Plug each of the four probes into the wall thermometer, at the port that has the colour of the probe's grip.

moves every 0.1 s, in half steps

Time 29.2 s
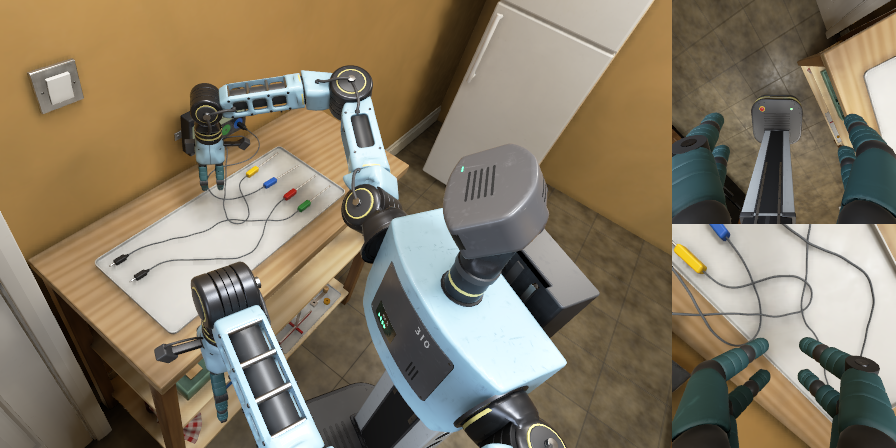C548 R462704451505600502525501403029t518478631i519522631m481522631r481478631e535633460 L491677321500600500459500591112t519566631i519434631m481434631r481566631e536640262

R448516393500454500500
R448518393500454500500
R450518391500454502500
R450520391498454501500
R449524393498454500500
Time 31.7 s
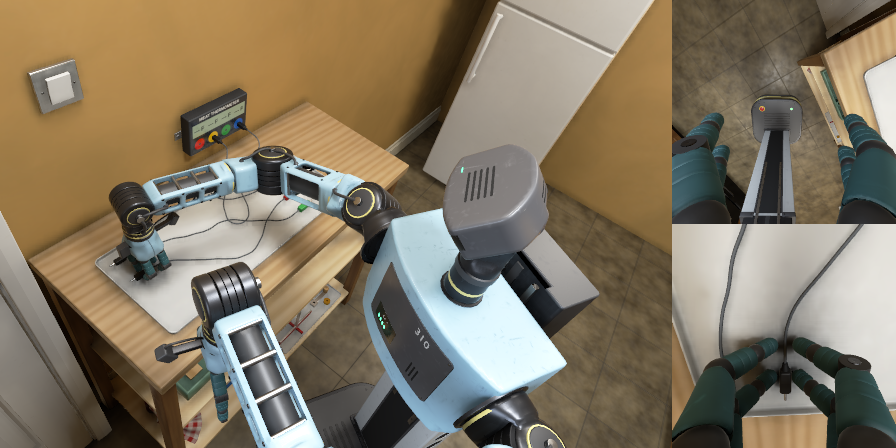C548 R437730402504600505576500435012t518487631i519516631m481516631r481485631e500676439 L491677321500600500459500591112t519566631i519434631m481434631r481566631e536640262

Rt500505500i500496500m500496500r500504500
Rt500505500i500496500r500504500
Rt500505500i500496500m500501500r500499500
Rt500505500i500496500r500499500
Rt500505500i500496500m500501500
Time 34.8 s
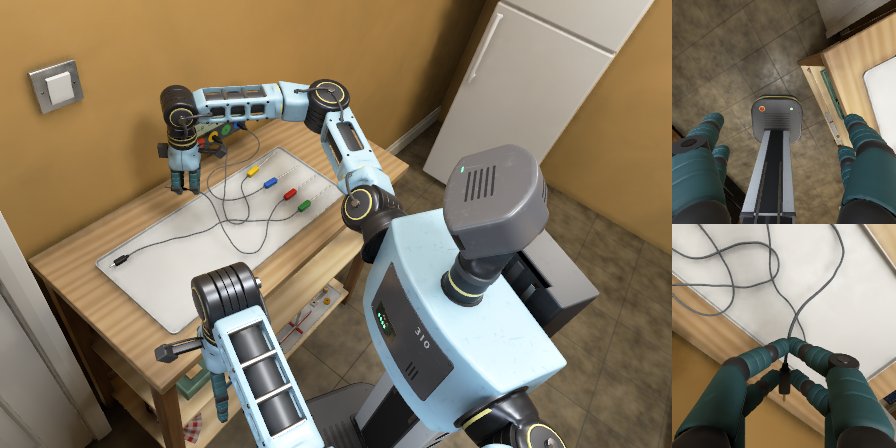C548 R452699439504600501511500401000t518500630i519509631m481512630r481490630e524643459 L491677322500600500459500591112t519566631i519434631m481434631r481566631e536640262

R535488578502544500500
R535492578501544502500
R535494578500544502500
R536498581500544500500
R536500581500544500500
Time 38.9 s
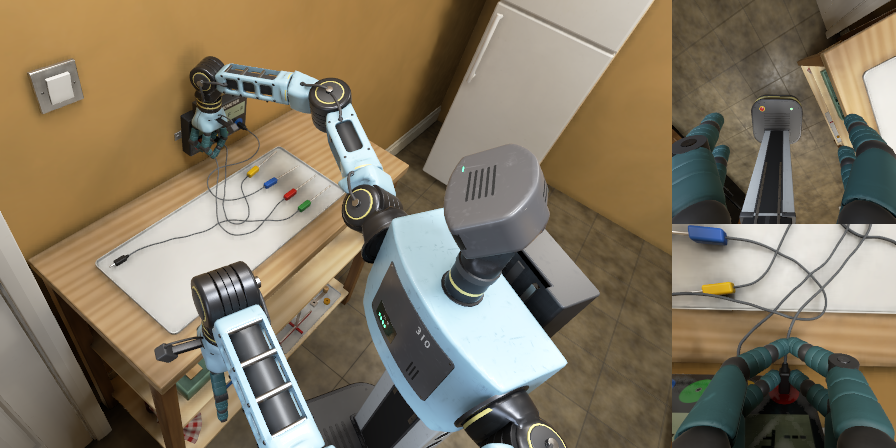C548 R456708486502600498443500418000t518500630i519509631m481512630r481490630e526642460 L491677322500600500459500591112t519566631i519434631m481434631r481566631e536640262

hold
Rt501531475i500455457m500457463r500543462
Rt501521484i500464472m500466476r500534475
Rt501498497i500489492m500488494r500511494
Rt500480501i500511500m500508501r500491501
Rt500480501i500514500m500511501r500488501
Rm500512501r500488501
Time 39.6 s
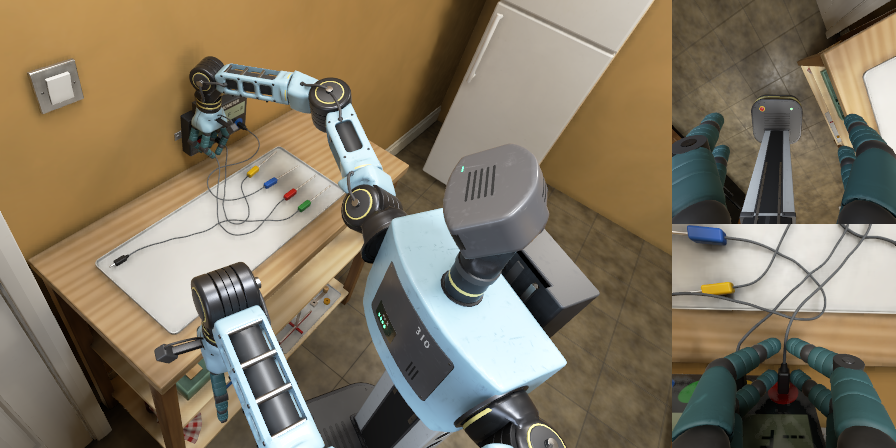C548 R456708485502600498443500418012t519485630i519513630m481516630r481484630e526642460 L491677321500600500459500591112t519566631i519434631m481434631r481566631e536640262

Ri500509501m500508501r500492501
Rm500503500r500497500
R505494497r500501500
R514470491m500499500r500501500
R527444480500498500500
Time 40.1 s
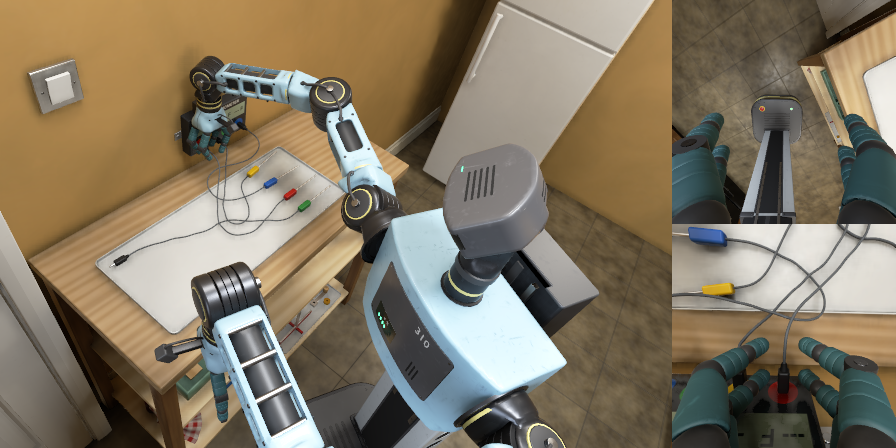C548 R456707485502600498443500418028t519478631i519522631m481523631r481478631e527641460 L491677322500600500459500591112t519566631i519434631m481434631r481566631e536640262

R546432462500488500500
R557438444500476498500e563454503
R538462429500466498500
R508486422499460498500
R480506421499456498500
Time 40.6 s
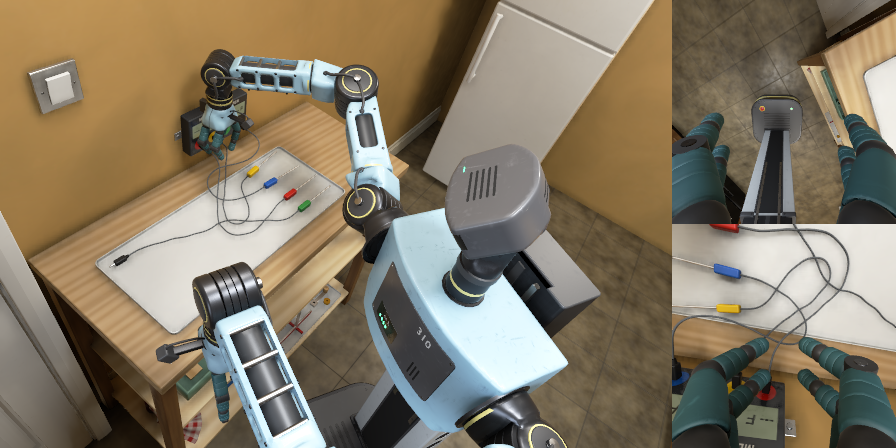C548 R464696473502600500459501409028t519478631i519522631m481522631r481478631e538632460 L492677321500600500459500591112t519566631i519434631m481434631r481566631e536640262

R464516426499454498500
R458520428498454500500
R457518430498456500500
R457516430500456500500
R457518430500456500500
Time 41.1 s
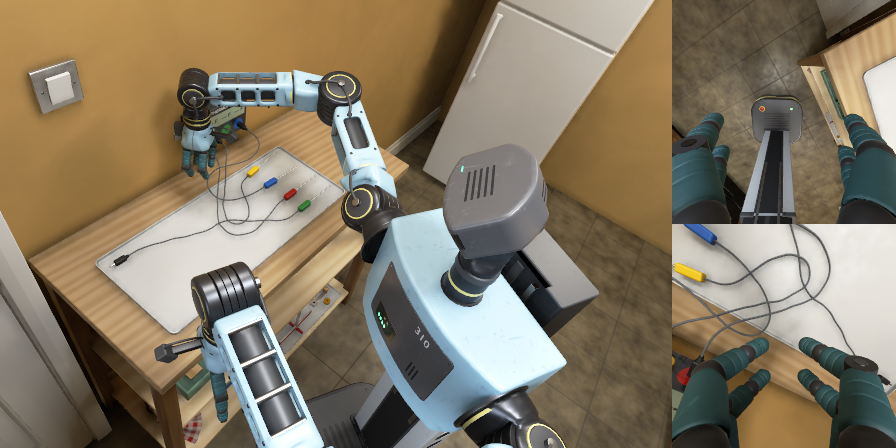C548 R455700458504600500490501401028t519478631i519522631m481522631r481478631e529638460 L491677322500600500459500591112t519566631i519434631m481434631r481566631e536640262

R455518432500454500500
R455520432500456500500
R455520432500456500500
R455518430500456500500
R455518430500456500500
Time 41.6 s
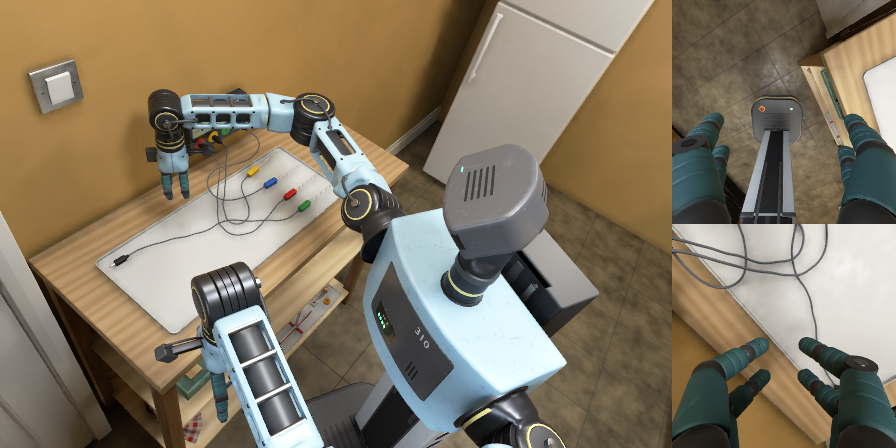C548 R443705441505600502529501404028t519478631i519522631m481522631r481478631e516653456 L491677322500600500459500591112t519566631i519434631m481434631r481566631e536640262

R457518430500456500500
R457520432500454500500
R457524432500454500500
R459528432502456500500
R458534434501456502500
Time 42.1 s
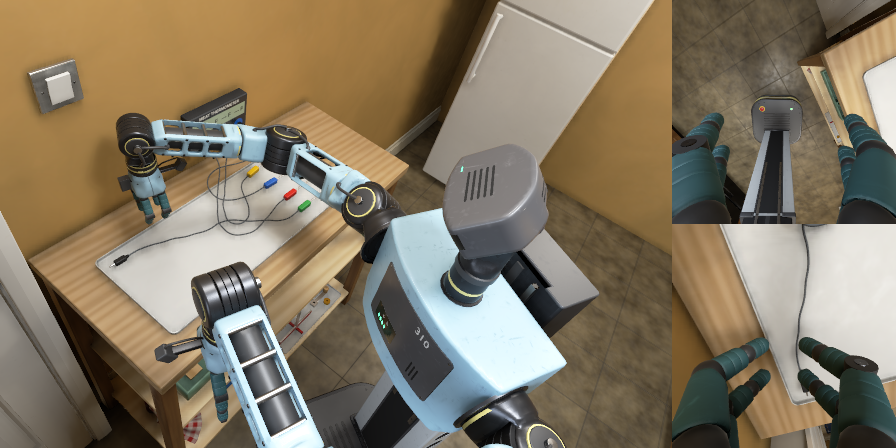C548 R433711426505600503561500420028t519478631i519522631m481522631r481478631e503667445 L491677321500600500459500591112t519566631i519434631m481434631r481566631e536640262

R460542435501456502500
R460550437500458500500
R463552442500470500500
R470548452500484502500
R483530469501494502500
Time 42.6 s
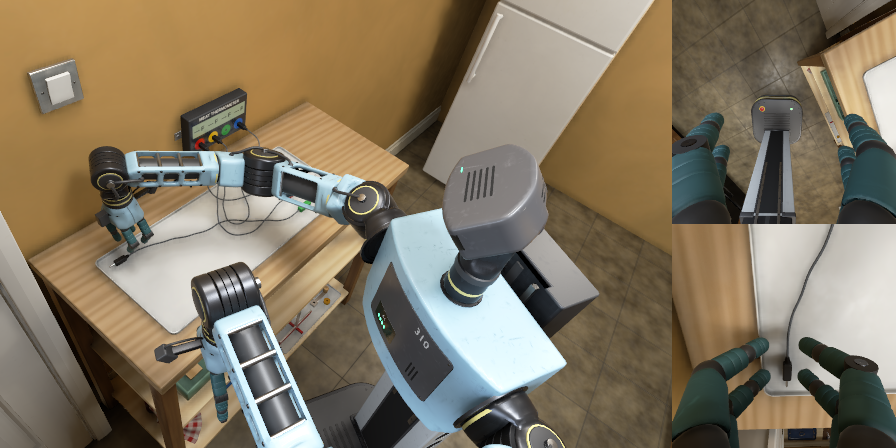C548 R424722412504600505580499440028t519478631i519522631m481522631r481478631e495673432 L491677321500600500459500591112t519566631i519434631m481434631r481566631e536640262

hold
hold
hold
hold
R505510497500504500500
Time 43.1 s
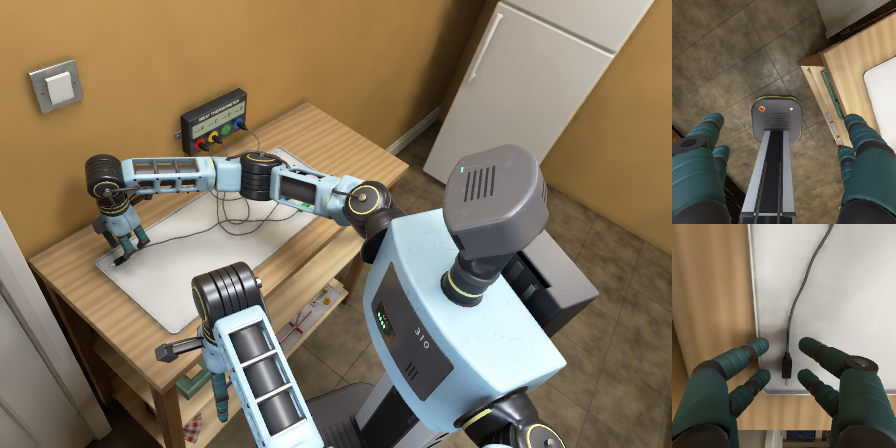C548 R423723411504600505580500440028t519478631i519522631m481522631r481478631e494674431 L491677322500600500459500591112t519566631i519434631m481434631r481566631e536640262

R507522496500508500500
R508530494
R507528496t500504500i500495500m500495500r500505500
R505522497
R504514499t500504500r500505500
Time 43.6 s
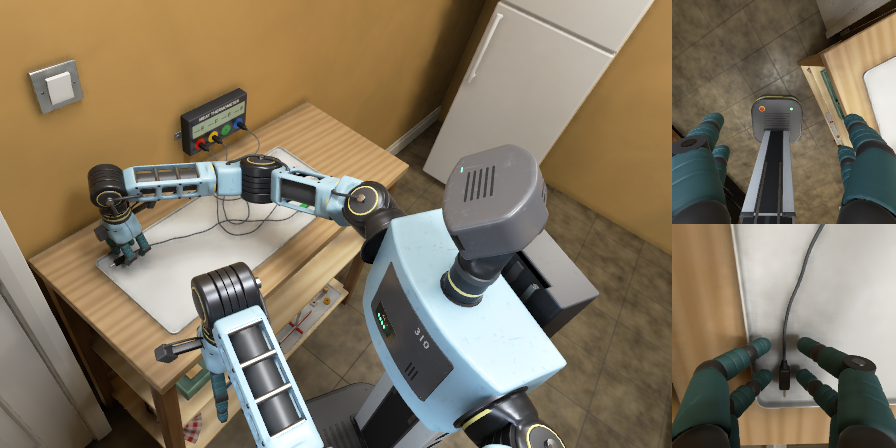C548 R423729410504600505578500438025t519480631i519520631m481520631r481479631e494676430 L491677322500600500459500591112t519566631i519434631m481434631r481566631e536640262

R502506499t500504500i500495500m500495500r500505500
Rt500504500i500495500m500495500r500505500
Rt500504500r500505500
Rt500504500i500495500m500495500r500505500
Rt500504500i500495500m500495500r500505500
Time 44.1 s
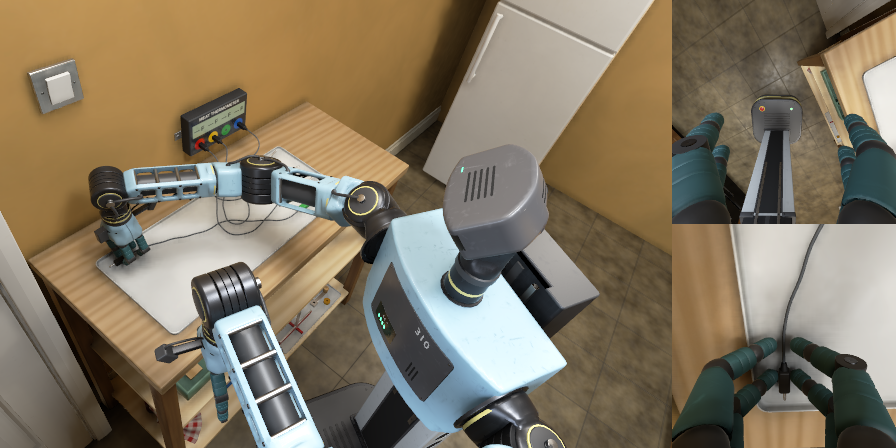C548 R423730410504600505578500438012t519486631i519514631m481514631r481486631e494676430 L491677321500600500459500591112t519566631i519434631m481434631r481566631e536640262

Rt500504500i500495500m500501500r500501500
R504500501500502500500t500504500i500495500m500501499
Rt500504500i500495500m500501499r500500499
Rt500504500i500495500
R502500499t500504500i500495500
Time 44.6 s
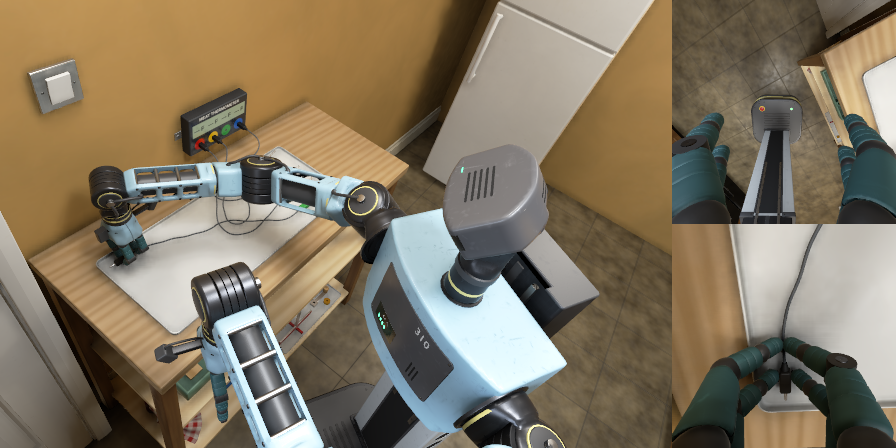C548 R423730410504600505578500437000t519492631i519507631m481515631r481487631e495676430 L491677321500600500459500591112t519566631i519434631m481434631r481566631e536640262

Rt500505500i500495500m500501500
Rt500505500i500494500
Rt500506499i500494499
Rt500508496i500487494m500491497r500509497
Rt500522487i500468478m500470485r500529484
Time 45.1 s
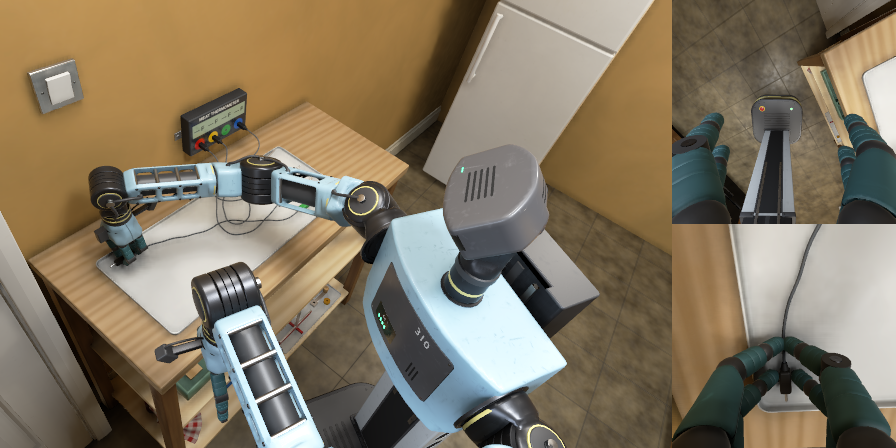C548 R423730410504600505578500437000t519494633i519506633m481515631r481487631e494676430 L491677321500600500459500591112t519566631i519434631m481434631r481566631e536640262

Rt500532476i500455458m500457468r500542467
Rt500534472i500453450m500455461r500545460
Rt500533473i500453451m500456462r500544461
Rt500532474
R506490501t500532475
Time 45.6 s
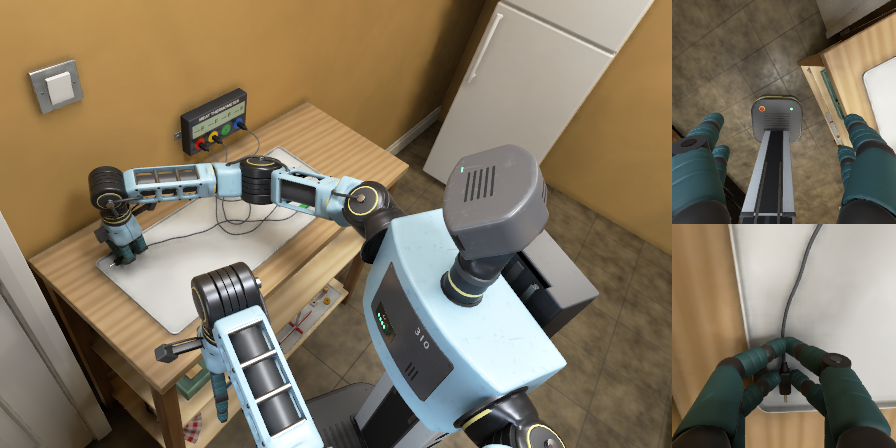C548 R423730410504600505578500437000t519497630i519505633m481512630r481490630e494676430 L491677321500600500459500591112t519566631i519434631m481434631r481566631e536640262

R509466506
R515438516500502500500
R525416533500510502500
R535410550500520502500
R545422562500532500500
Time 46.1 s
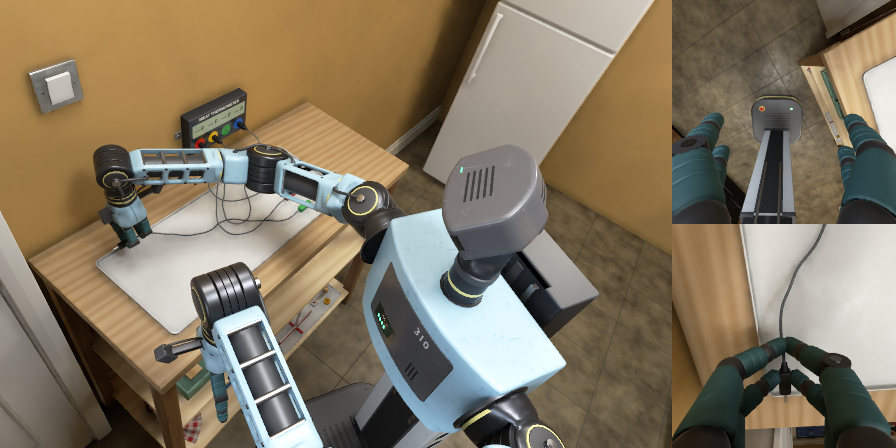C548 R427717415503600505574501433000t519497630i519505633m481512630r481490630e497672437 L491677321501600500459500591112t519566631i519434631m481434631r481566631e536640262

R549438569500540500500
R553452572498544500500
R554458575498544500500
R556462577500544500500
R556462577500544500500t500528478i500456457m500459467r500541466
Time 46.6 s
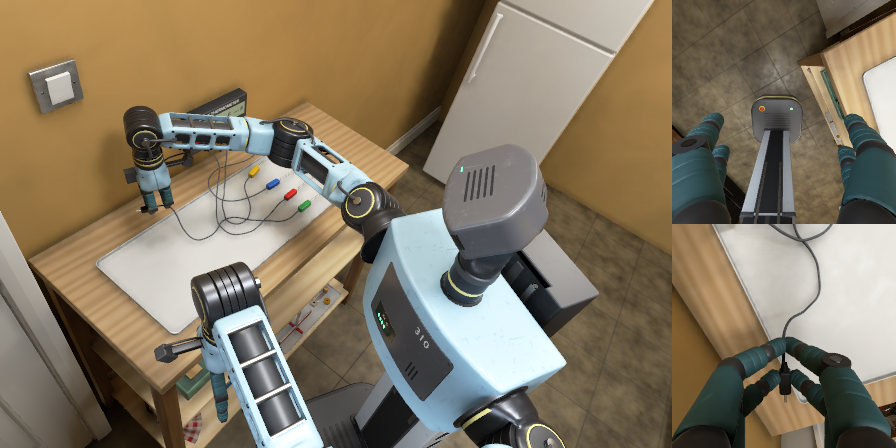C548 R436707430504600503552501414000t519497630i519505633m481512630r481490630e509662451 L491677322501600500459500591112t519566631i519434631m481434631r481566631e536640262

R556466577500546500500t500531475i500453451m500456462r500544461
R556468577500546500500
R557474579500544500500e564418526
R557478579498544500500e559432518
R559482582498544500500
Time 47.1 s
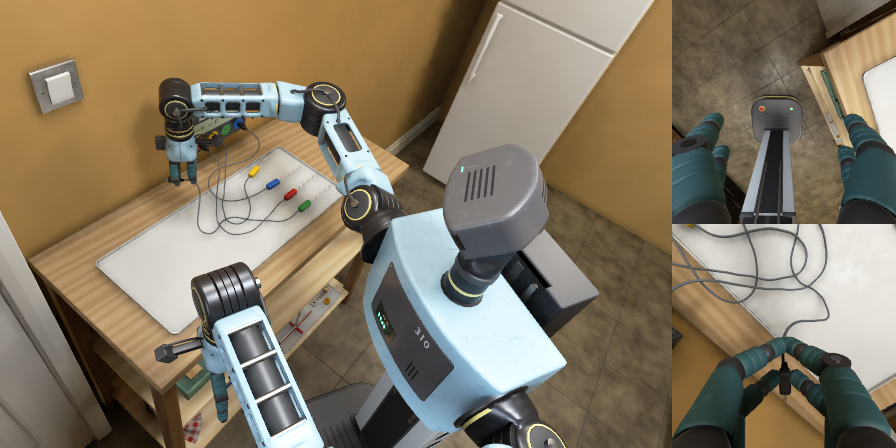C548 R450700450504600502516501401000t519497630i519505633m481512630r481490630e524643459 L491677321501600500459500591112t519566631i519434631m481434631r481566631e536640262

R559486582500544500500
R559488582500544500500
R557492579500544500500
R557496581500544500500
R557498581502542500500
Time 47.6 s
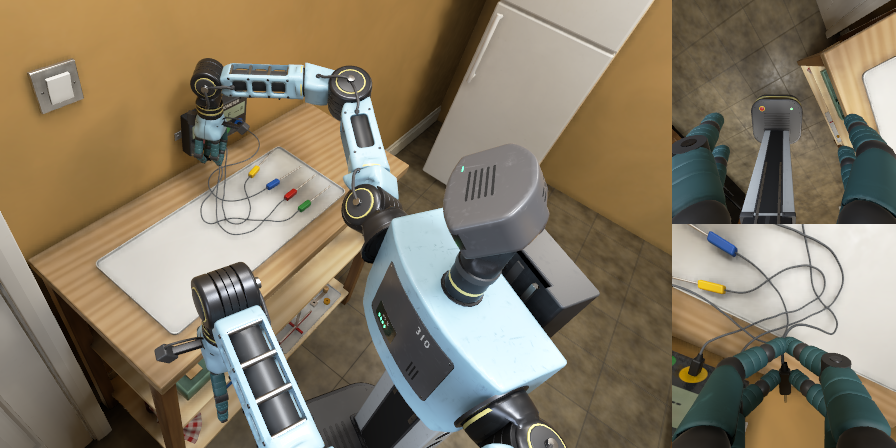C548 R462698468504600499481500402000t519497630i519505633m481512630r481490630e536633460 L491677321500600500459500591112t519566631i519434631m481434631r481566631e536640262

R559498582502542500500
R559500582502544500500
R557500579500544500500
R552506582500542502500
R541524588500536500500
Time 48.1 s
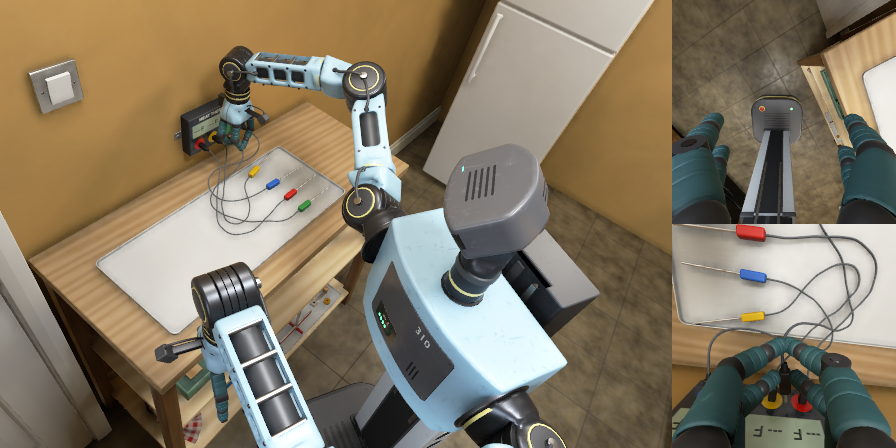C548 R474699487502600498449499414000t519497630i519505633m481512630r481490630e543629460 L491677321500600500459500591112t519566631i519434631m481434631r481566631e536640262

R524542588502528500500
R502552568502516500500
R490548543
R490530518
R495512505
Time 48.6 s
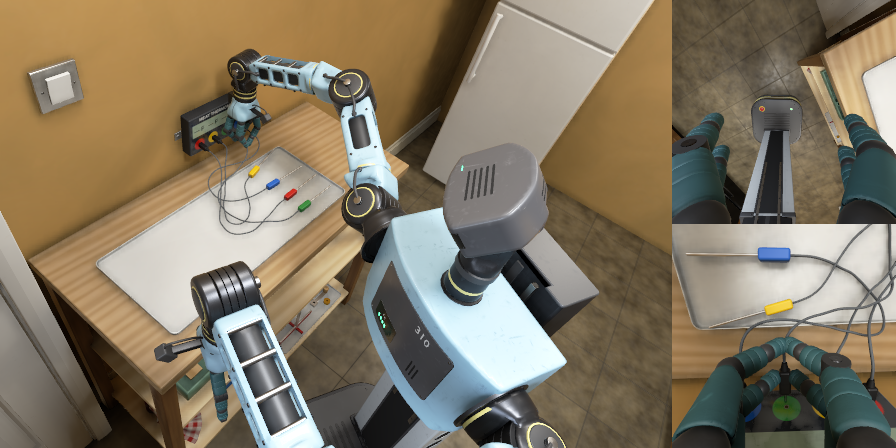C548 R475708501502600498438499422000t519497630i519505633m481512630r481490630e537636461 L491677322500600500459500591112t519566631i519434631m481434631r481566631e536640262

R500500498502500500500
hold
hold
hold
R497500503
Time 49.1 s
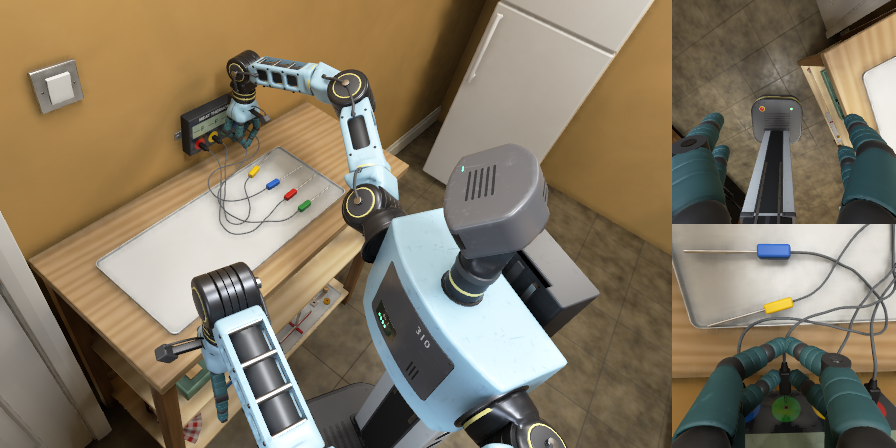C548 R475709501502600498438500422000t519497630i519505633m481512630r481490630e537636461 L491677322500600500459500591112t519566631i519434631m481434631r481566631e536640262

R492500506
R490500508
R490498506
R492498508
R492498508
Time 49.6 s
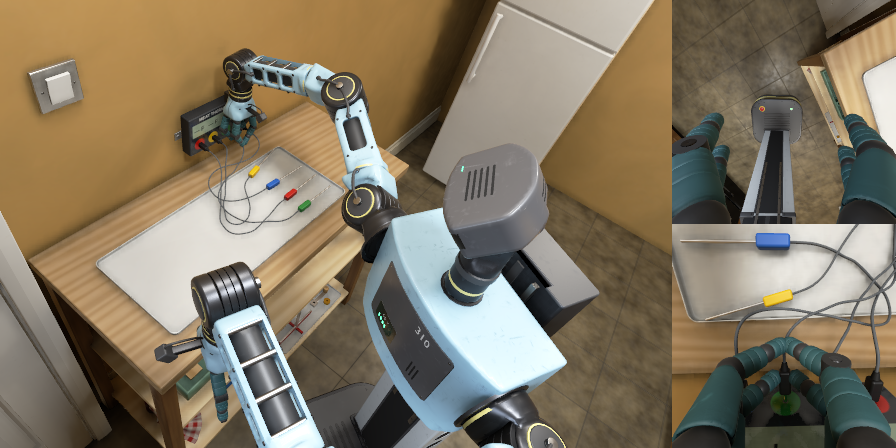C548 R473709503502600498438500421000t519497630i519505633m481512630r481490630e534638461 L491677322500600500459500591112t519566631i519434631m481434631r481566631e536640262

R489498510
R485500511
R482502514
R485504513
R484506515
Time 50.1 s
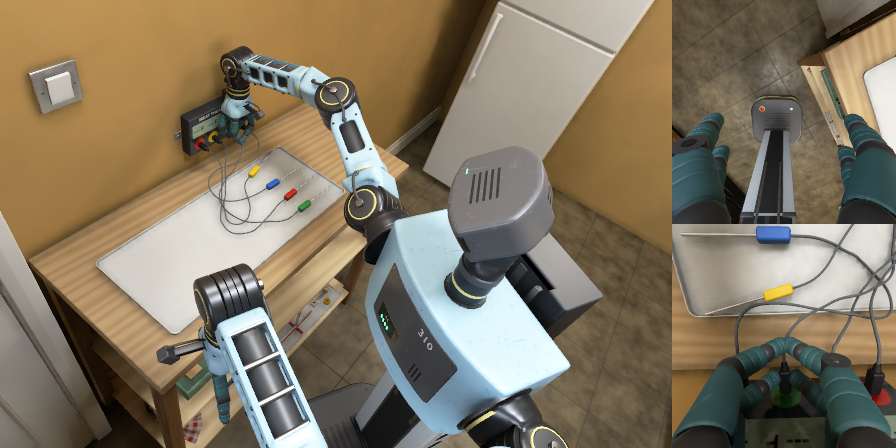C548 R471708504502600498438500421000t519497630i519505633m481512630r481490630e529642461 L492677321500600500459500591112t519566631i519434631m481434631r481566631e536640262

R484508515
R485508513
hold
hold
hold
R497502503
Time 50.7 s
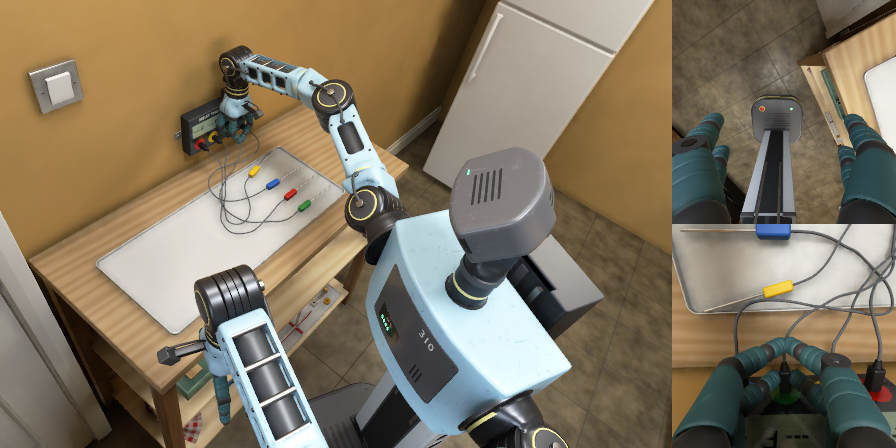C548 R470708505502600498438500421000t519497630i519505633m481512630r481490630e528643460 L492677321500600500459500591112t519566631i519434631m481434631r481566631e536640262

R504498499
R505498497
hold
hold
hold
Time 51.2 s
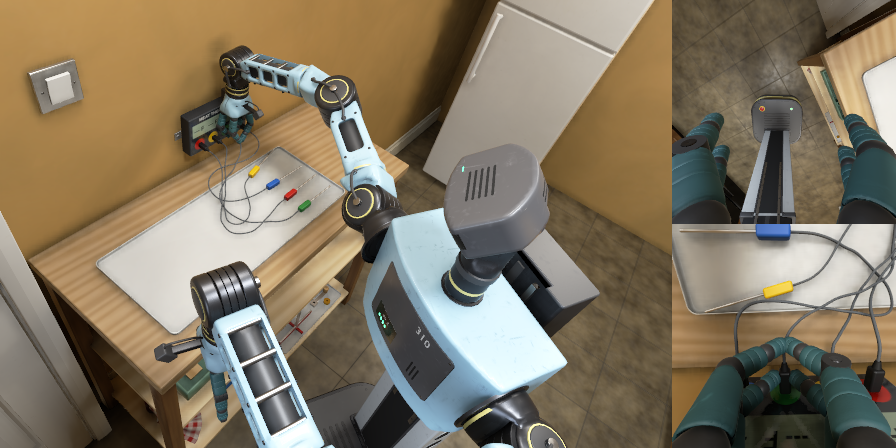C548 R470708505502600498438500421000t519497630i519505633m481512630r481490630e530640461 L491677322500600500459500591112t519566631i519434631m481434631r481566631e536640262

hold
Rt499531476i500453452m500457463r500543462
Rt499521485i500463468m500465475r500534475
Rt500500497i500490491m500488494r500511494
Rt500483501i500514498m500508501r500491501
Rt500483501i500517499m500511501r500488501
Ri500517501m500512501r500487501
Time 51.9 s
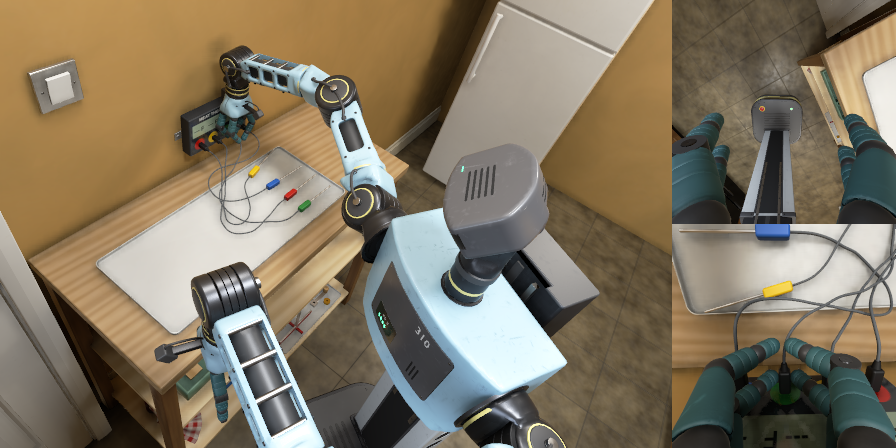C548 R470708505502600498438500421011t519485630i519512630m481516630r481484630e531640461 L491677321500600500459500591112t519566631i519434631m481434631r481566631e536640262

Rt500493501i500510501m500508501r500492501
Rm500502500r500497500
R505492497
R512470493r500501500e516494502
R525444483
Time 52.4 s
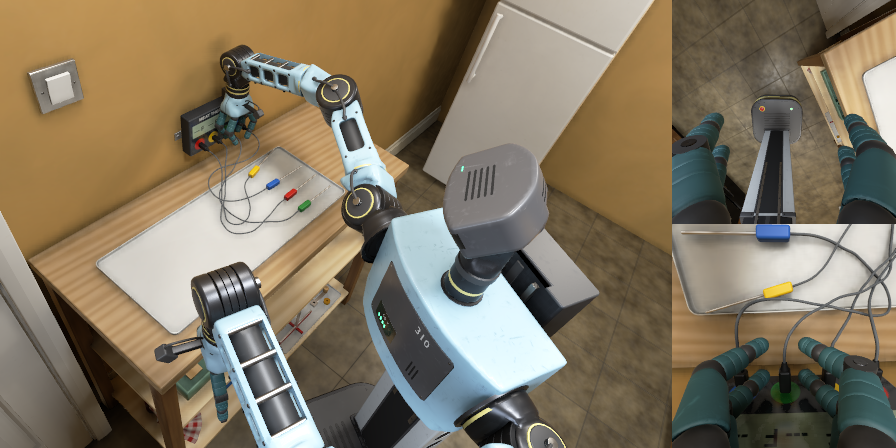C548 R471707504502600498438500422028t519478631i519522631m481523631r481477631e532639461 L491677322500600500459500591112t519566631i519434631m481434631r481566631e536640262

R541420473
R557408460
R567408450
R570412447
R563426453
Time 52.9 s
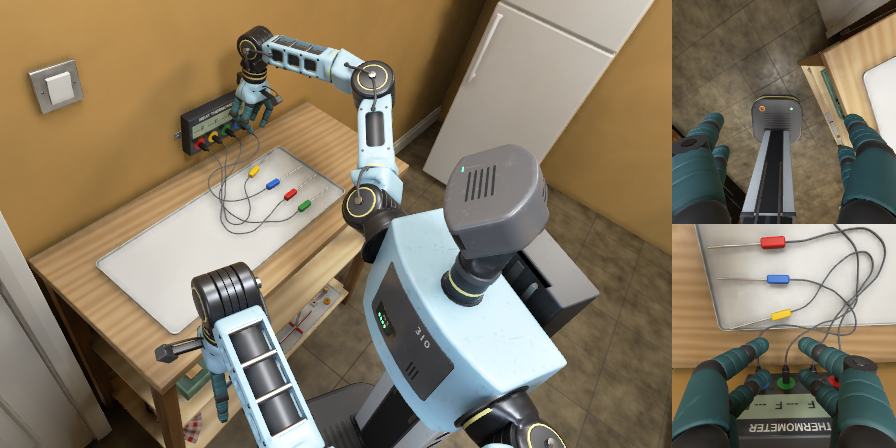C548 R482688496501600499438500421028t519478631i519522631m481523631r481478631e549626459 L491677321501600500459500591112t519566631i519434631m481434631r481566631e536640262

R550444465
R530468478
hold
hold
hold
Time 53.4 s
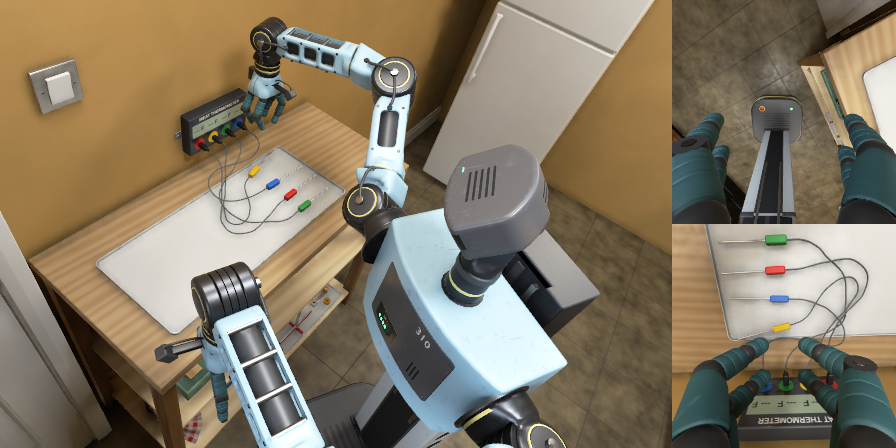C548 R488681491502600499438500422028t519478631i519522631m481523631r481478631e556622457 L491677322500600500459500591112t519566631i519434631m481434631r481566631e536640262

hold
R487518511504500507500
R467542525513498515500e490524514
R448568539521498526500
R440580545525498533500
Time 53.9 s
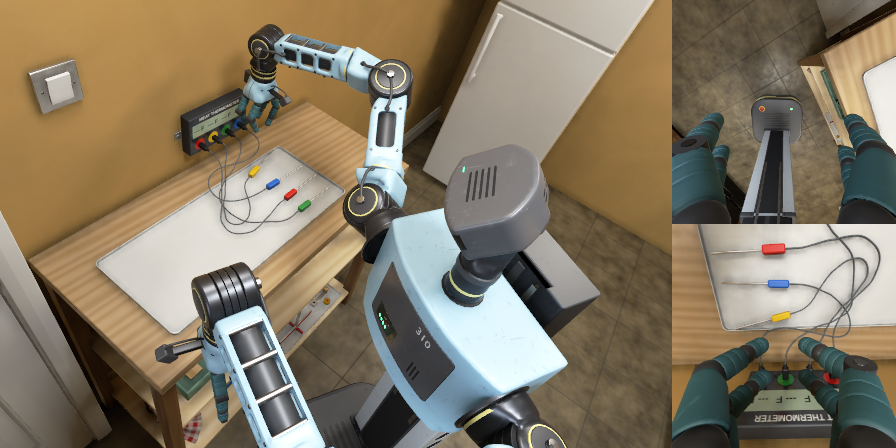C548 R483687495494600504439500421028t519478631i519522631m481523631r481478631e555625458 L491677321500600500459500591112t519566631i519434631m481434631r481566631e536640262

R439588547527498535500
R445590542527496535500
R460586529521498526500
R476574515
R492548506
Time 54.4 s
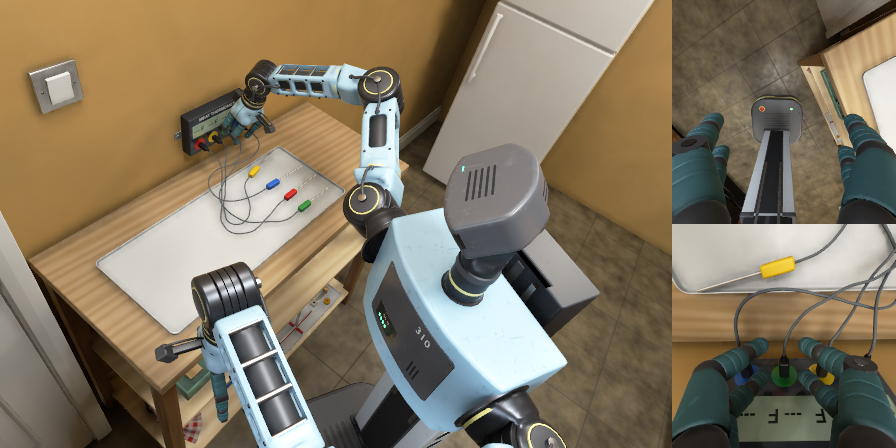C548 R471707504474594520440500420028t519478631i519522631m481523631r481478631e552631461 L491677322500600500459500591112t519566631i519434631m481434631r481566631e536640262

R500522502
hold
hold
hold
Rt500505500i500495500m500495500r500505500
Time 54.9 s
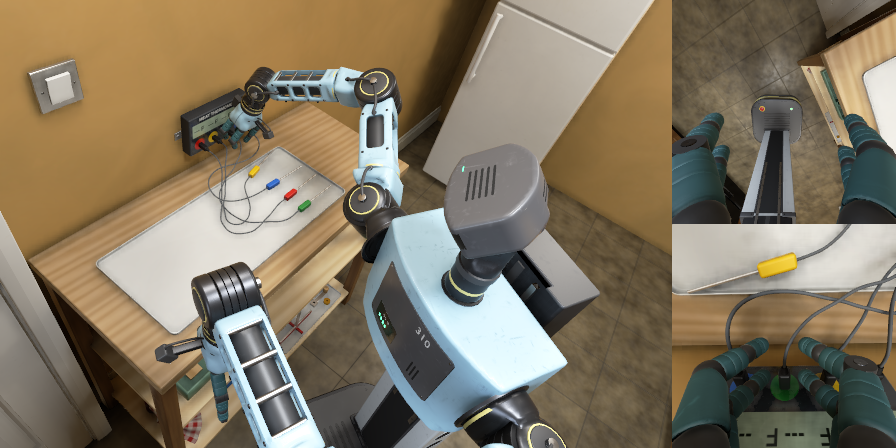C548 R471710504473594520440500420028t519478631i519522631m481523631r481478631e551632461 L491677321500600500459500591112t519566631i519434631m481434631r481566631e536640262

hold
Rt500505500i500495500r500505500
Rt500505500i500495500m500495500r500505500
Rt500505500i500495500m500495500r500505500
Rt500505500i500495500r500505500
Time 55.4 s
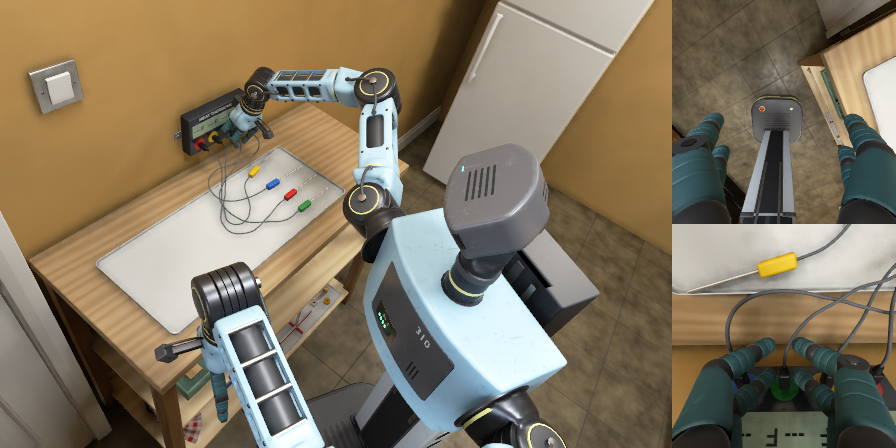C548 R471710504473594520440500420014t519485631i519515631m481516631r481485631e551632461 L491677322500600500459500591112t519566631i519434631m481434631r481566631e536640262

R502498499t500505500i500495500m500495500r500505500
Rt500505500i500495500m500495500r500505500
Rt500505500i500495500m500501500r500501500
Rt500505500i500495500m500501500
Rt500505500i500495500r500500499
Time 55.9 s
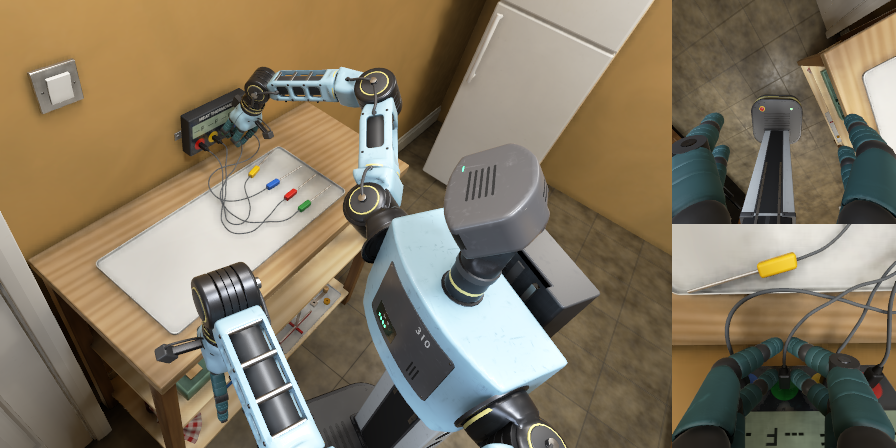C548 R471710504473594521440500420001t519492631i519509631m481514632r481487632e551632461 L491677321500600500459500591112t519566631i519434631m481434631r481566631e536640262

Rt500505500i500495500
Rt500506500i500494500
Ri500493499
Rt500509496i500487494m500488496r500511496
Rt500523486i500467478m500468483r500532483
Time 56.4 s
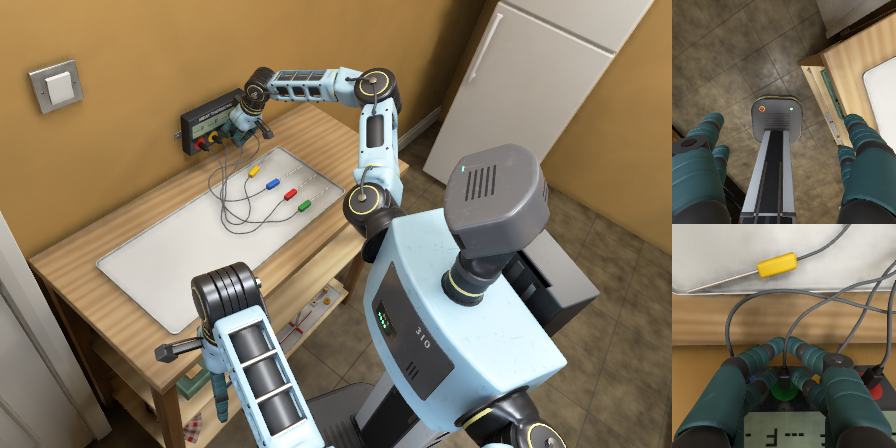C548 R471710504473594520440500420000t519495633i519508633m481515631r481486631e551632461 L491677322500600500459500591112t519566631i519434631m481434631r481566631e536640262

Rt500533474i500454458m500455465r500545465
Rt500535471i500452452m500454459r500546459
Rm500454459
Rt500533473
R500500500
R495504505
